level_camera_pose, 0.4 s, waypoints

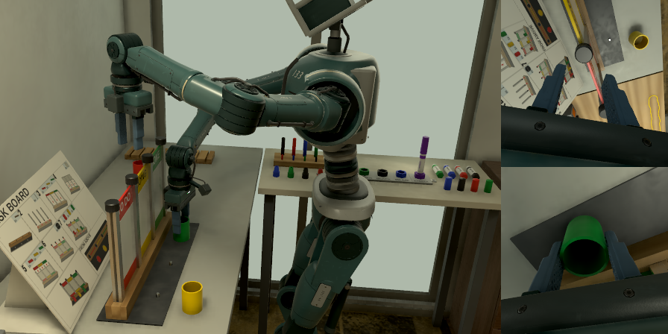R -175 714 1320, 0 100 0, -29 0 -96, 47. L -260 394 1116, 0 100 0, 79 0 -61, 44. Base. Camera 763, 1 37 93, 100 -3 0
R456678580500600500471500404047 L435598529500600500579500439044 B500500500

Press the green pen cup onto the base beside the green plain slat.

R456682580500600500471500404037 L435599529500600500579500439044
